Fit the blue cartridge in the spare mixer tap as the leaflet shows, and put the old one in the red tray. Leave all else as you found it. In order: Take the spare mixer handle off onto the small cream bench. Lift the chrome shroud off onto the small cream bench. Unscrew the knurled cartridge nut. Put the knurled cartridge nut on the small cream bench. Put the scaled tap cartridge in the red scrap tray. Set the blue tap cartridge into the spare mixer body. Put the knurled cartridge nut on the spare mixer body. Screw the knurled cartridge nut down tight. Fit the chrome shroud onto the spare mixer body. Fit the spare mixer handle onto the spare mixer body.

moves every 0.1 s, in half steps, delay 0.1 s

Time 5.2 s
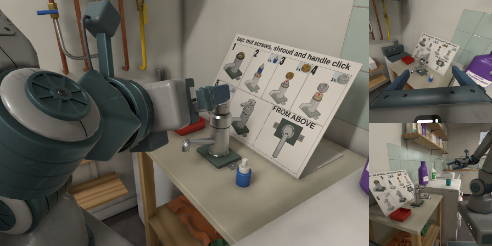C529 R501544343544526586589471464110e412485336

hold
B495500500
B483500500
B468500500
B455500500
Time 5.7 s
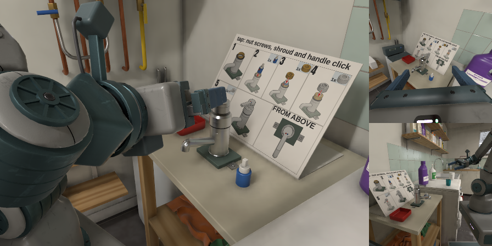C529 R498544340544527586589471464110e411485334

B446500500
B444500499
B447500499
B455500499
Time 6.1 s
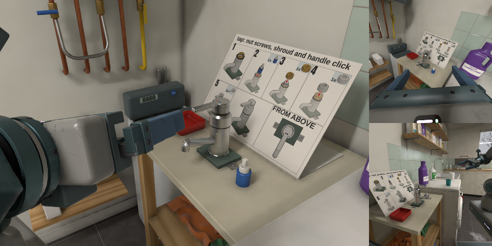C529 R484544321544526586589471464110e397485317

B468500500
B484500500
hold
hold
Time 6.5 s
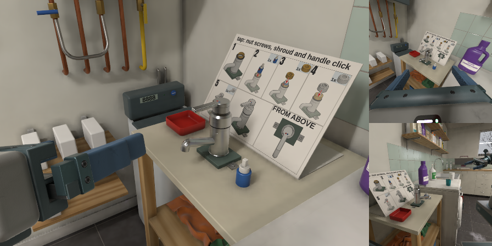C529 R477544312544526586588471463110e389485306

hold
hold
hold
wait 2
R502500501501500502500
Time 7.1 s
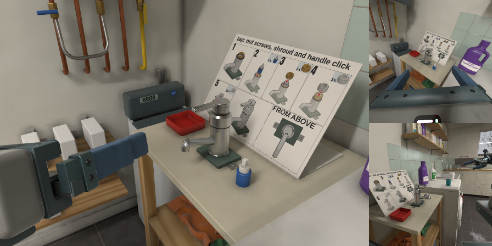C529 R477544312544526586588471464110e389485306

R506500500501500504500
R510502499501498504500e509498489
R513502500502498506500e512498484
R515502502502498508500e514496483
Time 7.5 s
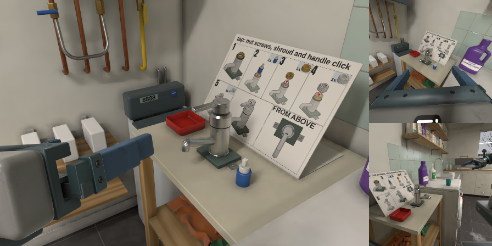C529 R479544312542527587590474464110e391484304

R518504503503498510500e518494484
R520506504503498511500e522496483
R523506506502498512500e525496484
R527506507502498514500e528494483
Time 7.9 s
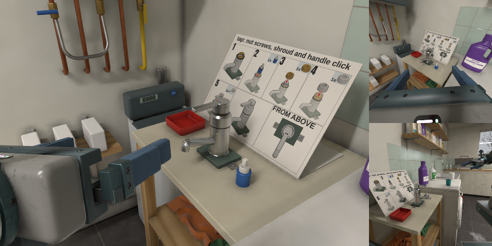C529 R483545313539528588592481465110e394483301

R529508508503498516500e533494484
R533512511501498516500e537496485
R534512515499498517500e538496489
R535514519499496517500e541496492
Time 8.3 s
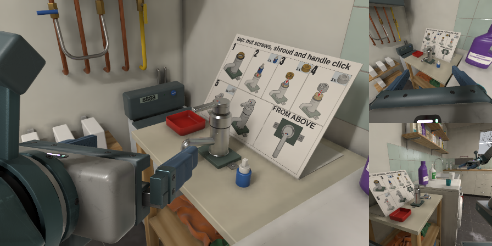C529 R489547315534532588594493467110e401482298

R538516522497498520500e547496496
R539518526496498520500e547496503
R539518532495498518500e548498507
R540520536493498519500e548500513
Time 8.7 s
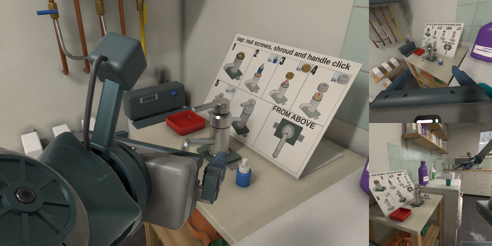C529 R498552321526539588595507469110e414481298

R541520540491498519500e547500519
R538520545491498519500
R538520549489498518500
R535520554486500515500
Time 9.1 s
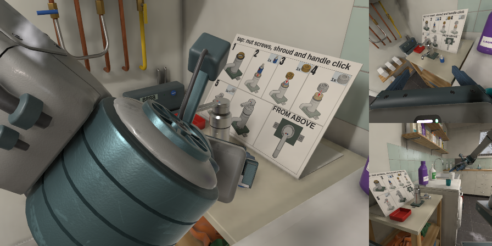C529 R507556331518549585594519470110e424482303

R532518559485500513500e530504543
R530516564485498513500e529506556
R529514575483498511500e524508566
R525510578483500507500e513508563
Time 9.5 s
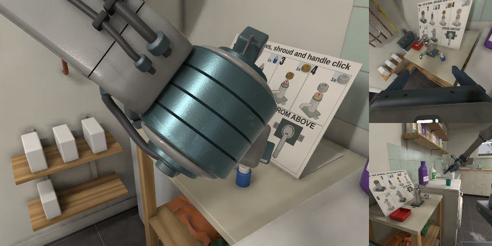C529 R514560345512560579592524468110e430483314

R518504576485500505500e505508559
R515502579484500503500e499510559
R508500583485500500500e489512562
R504498584485502500500e484514565
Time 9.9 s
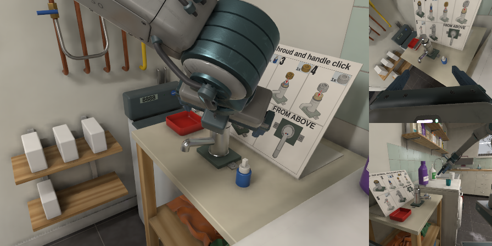C529 R517560360510568572591522466110e431484324

R506502582485508500500e479520577
R512510574485516500500e472528590
R512514561489524499500e468536595
R513510550493526496500e463540592
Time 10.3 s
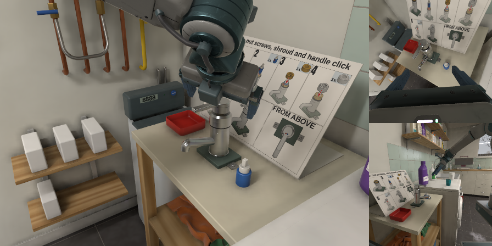C529 R519562378517576562587518454110e424491346

R513504544494526493500e460542583
R509496543495524491500e456544576
R504490543497522490500e454546568
R500484542498518488500e451546560
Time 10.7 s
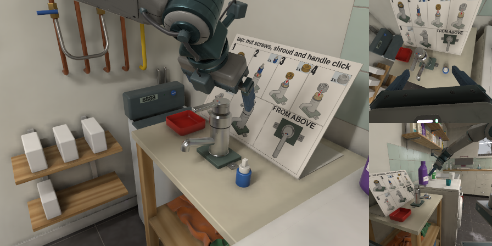C529 R520561388532577555578511439110e415500363

R497480540500516487500e451544552
R493476540502514487500e452542543
R489474539502510487500e455540537
R488474537503508489500e457538532
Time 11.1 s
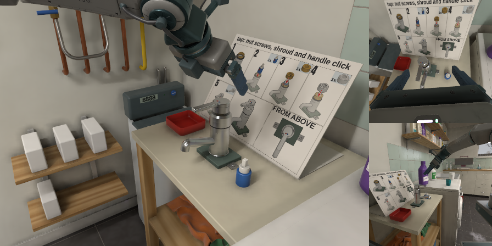C529 R519557395544574552573505432110e407507371

R487476535505508488500e462534526
R486478531505506490500e465530521
R487480525503504491500e471526515
R489482520502502493500e476520511
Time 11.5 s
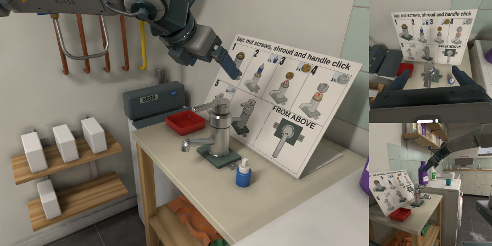C529 R516551403552568551570501428110e399515377

R492486515503502495500e484516509
R495492510
R497498505501500498500
hold
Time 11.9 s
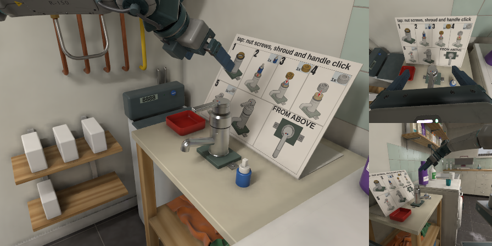C529 R515549406555566552569500427110e394518378

hold
hold
R506518507500500500492
R514540512500502500477
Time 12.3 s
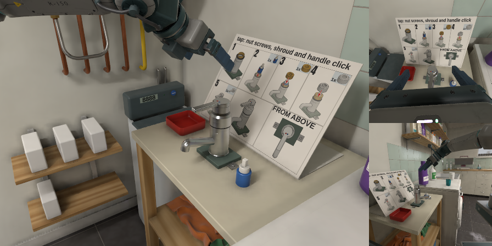C529 R515550406555565552569500427109e395519379

R525562520e521524523
R528574523500500500486e528532529
R531580526e530536531
R528580525500502500491e529536529
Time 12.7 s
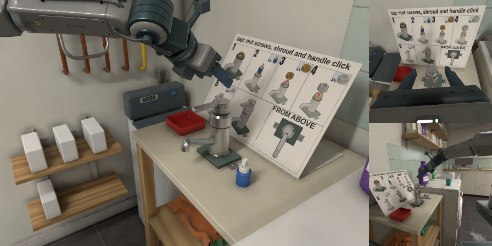C529 R520563410555566552568500427073e398523383

R525568520e526532524
R519554515e520528519
R514542511e517524514
R509532508e511518509
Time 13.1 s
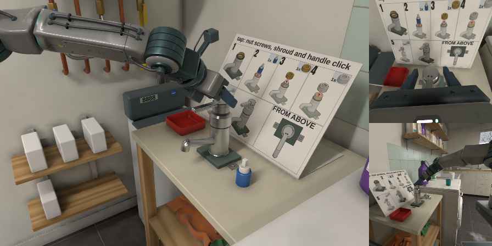C529 R525577415555566551568500426064e404530388

R504518505e506510507
Re503504503
hold
hold
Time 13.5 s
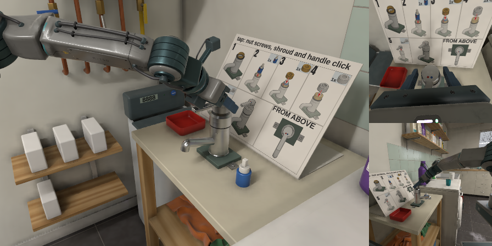C529 R526581416555566551568500427064e405533390

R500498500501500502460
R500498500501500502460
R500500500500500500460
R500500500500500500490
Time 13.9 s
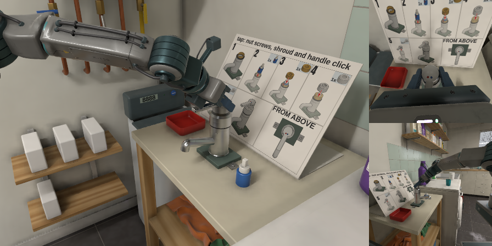C529 R526580416555566551568500426043e405532390

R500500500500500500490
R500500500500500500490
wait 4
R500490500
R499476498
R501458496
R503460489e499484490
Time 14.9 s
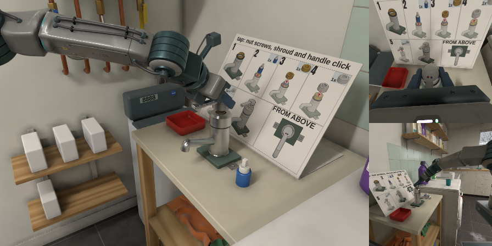C529 R526576415555566551568500426044e405530388

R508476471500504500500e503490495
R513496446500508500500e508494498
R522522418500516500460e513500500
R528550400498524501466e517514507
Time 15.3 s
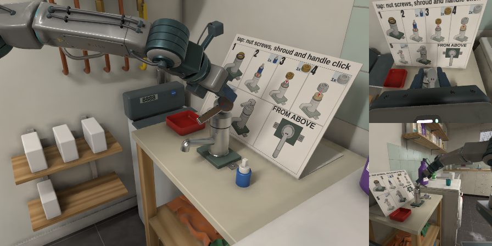C529 R528573404558565549563502423013e406527387

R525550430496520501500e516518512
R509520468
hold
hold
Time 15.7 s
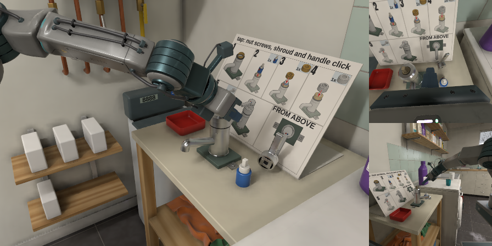C529 R531579395562566543556501417000e409530388

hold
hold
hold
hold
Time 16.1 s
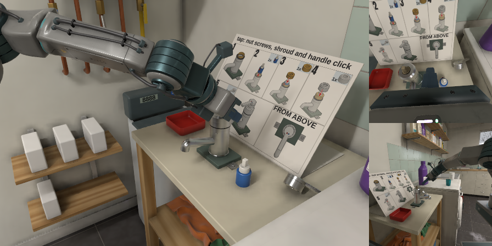C529 R531579395562566542556500417000e408530388

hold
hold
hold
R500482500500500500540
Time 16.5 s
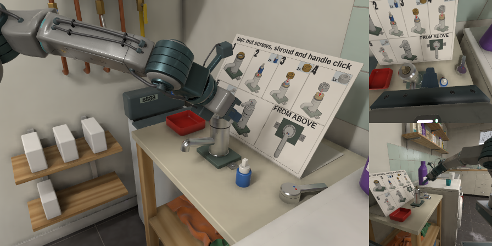C529 R531579395562566542556500417000e408530388

R498462501500500500540
R488444502502498499540e485476484
R476432505502496499539e473474481
R465422517500492500500e464472477
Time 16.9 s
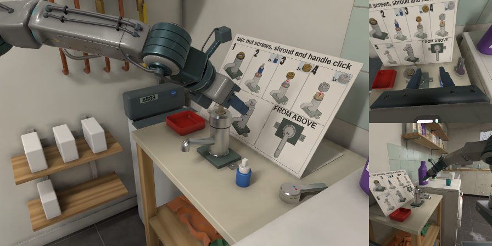C529 R529570396562566544557501418060e407526386

R460422528499490498500e462474476
R466450539501490498500e467488487
R476488547502492499500
R494536550500492500500
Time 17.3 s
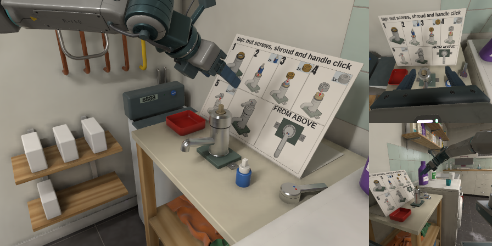C529 R521557402559565548562500422076e399522382

R504572549499490498500e513530521
R515594542501488498500e525538528
R519598536501488498500e534544531
R519592528501492498500e532544530
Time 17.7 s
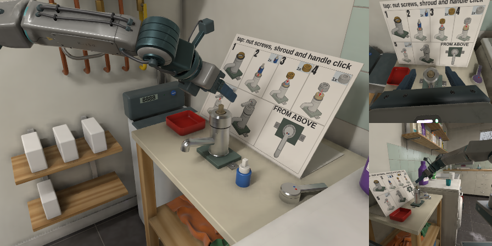C529 R523573412556564552568500427076e401527386

R515580521e522542525
R509560508500498500500e516534518
R502540501
R499520498
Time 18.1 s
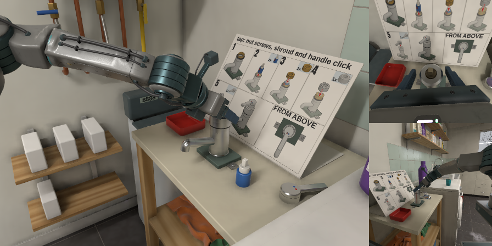C529 R526589416555564554571500429076e406536391

hold
R500500500
R500498500500500500460
R500498500500500500460
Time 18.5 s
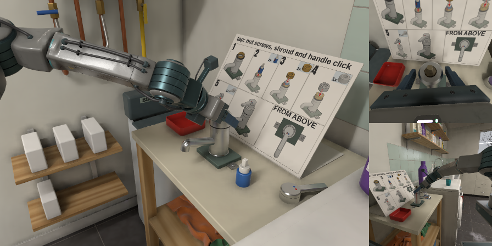C529 R525590416555564554571500429075e406537392

R500500500500500500460
R498500501500500500490
R502500499500500500490
R502500499500500500490
R500500500
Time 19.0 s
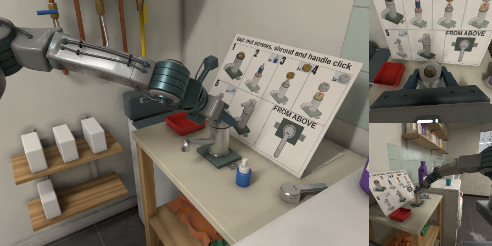C529 R525590416555564554571500429056e407537392

hold
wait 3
R500488500
R500472500
R498452501e494476487
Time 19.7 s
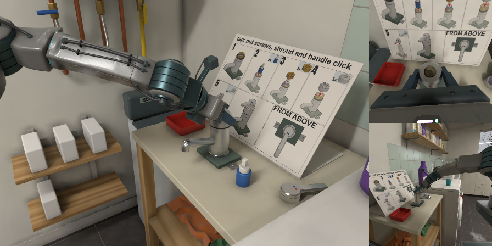C529 R525589416555564554571500429056e406535391

R499436498e494472485
R501430496e495466483
R498436488e494466481
R493462469500502500500e491474484
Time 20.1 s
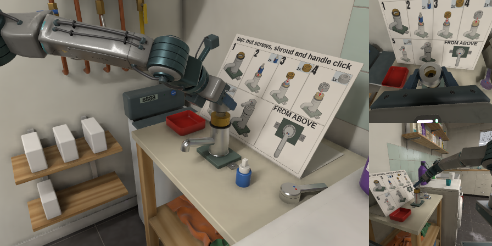C529 R525575415555564554570500429056e405528387

R486492446e488482487
R483526428502504499500e489492493
R481552422500506500500e494504502
R481570429e501516510
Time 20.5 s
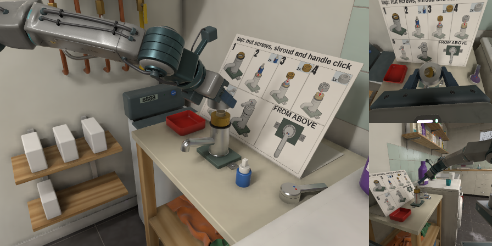C529 R523574405556563554569500428056e403526386

R483582436500504500500e510528518
R488592447501506502500e516540525
R489594457499506502500e519548528
R493596469498506501500e521554527
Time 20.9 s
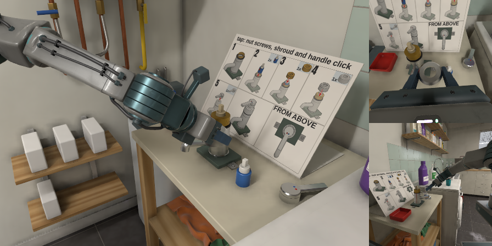C529 R519594390558563551566500425056e406535391

R496590480e523558527
R499572490500502500500e518556524
R499552496e511540516
R498536499
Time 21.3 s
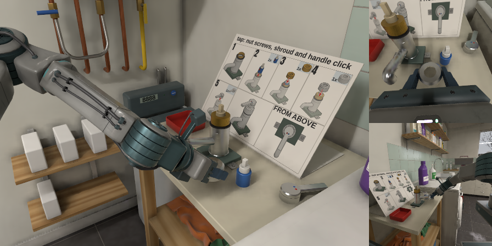C529 R518610386559564550564500423056e409544395

R500526500
R500512500
R500504500
hold
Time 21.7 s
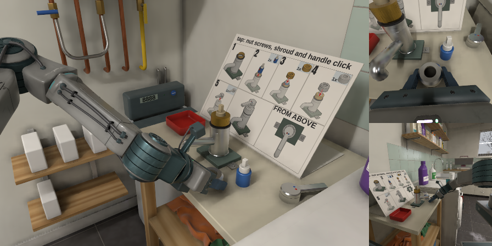C529 R518616386559564550564500423056e410548396

hold
R500502500500500500520
hold
hold
hold
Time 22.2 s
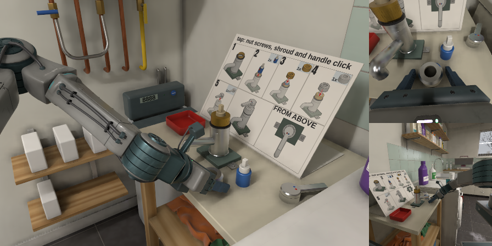C529 R518616386559563550564500423076e410548396

R500490500
R500472500
R494448495497498503500e487458485
R484428490490496507500e476436474
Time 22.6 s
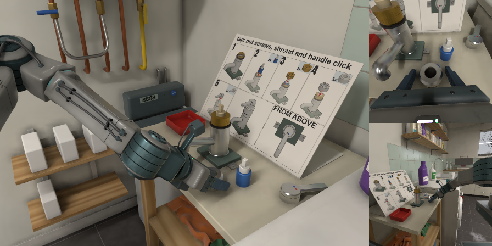C529 R518614386559564550564500423076e410546395

R478414488479492515500e470416461
R476406490469488522500e472414454
R482404501462486528496e486432460
R489404518461484530500e505456474
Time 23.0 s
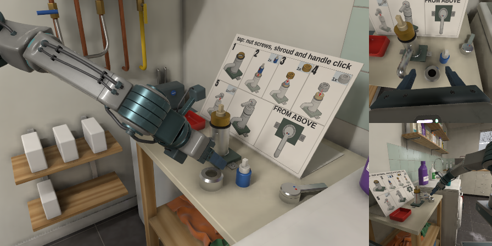C529 R514596384550576543569496428076e404530388

R501414539461482530495e533482492
R516436562462480532500e564502506
R530464579462480532500e594518514
R536492585464480534500e615532514
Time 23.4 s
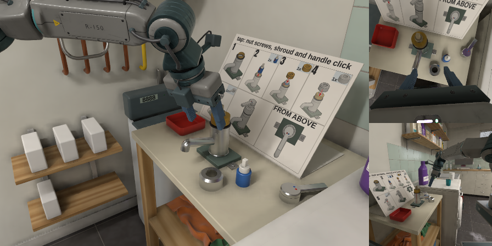C529 R514578392526594522579493439068e410525385

R538514585472482531500e618542511
R538532578480484525500e608546505
R529542562489488514500e579544506
R518546539497494505500
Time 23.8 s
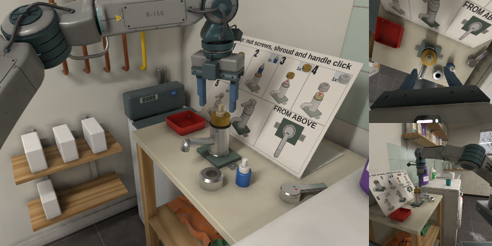C529 R522581411502600500587499451068e438535388

R508544521501498502500
R502540508
R501530502
hold
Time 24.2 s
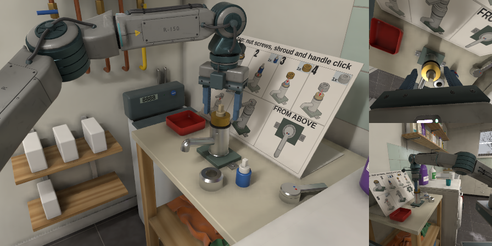C529 R524590414500600499588500453068e439539390

hold
hold
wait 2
R499502496500498500490
R498504494502498499460
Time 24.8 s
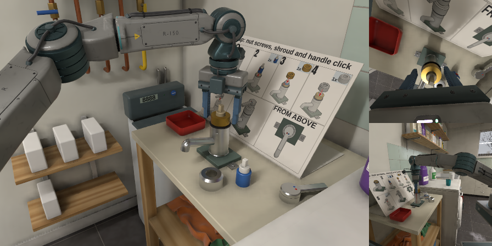C529 R524591414500600500588500453068e439539390

R498502494502500499460
R497500497501500502490
R499500496499500502490
R499500496501494502490
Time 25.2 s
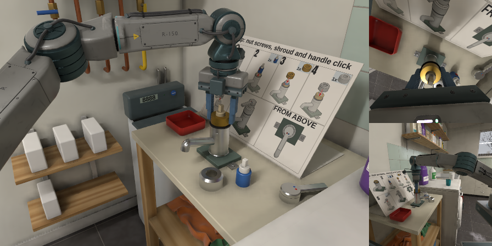C529 R524591414501600500589500454049e439539390

R497500497500456500500
R497500497500416500500e503488495
R499500496498396501500
R499500496498392501500
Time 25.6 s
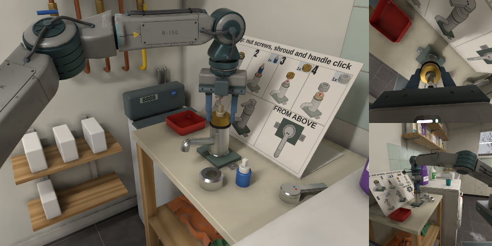C529 R524591414500600501600500503049e439537388

R501500496500392500500e503482491
R503500495499392498500
R503500497499392498500
R503500497499392498500e505482488
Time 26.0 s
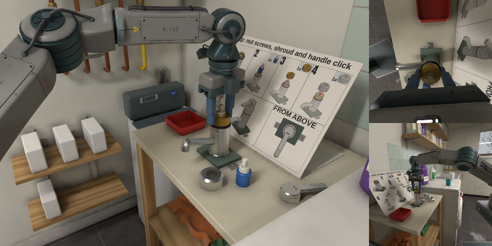C529 R523591414499600500574501567049e439533387

R506500498501392498500
R506500498501390498500
R506502500501390498500e507482488
R506502500501392498500
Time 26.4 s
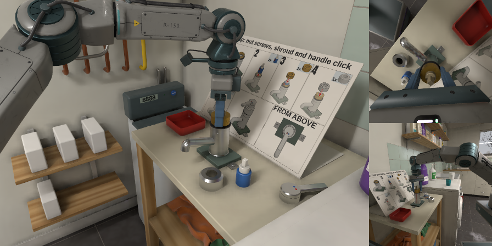C529 R523591413499600499493501600049e441528383

R507502502501392498500
R507502502502392499500e510482484
R506502505502392499500
R504502507502390499500
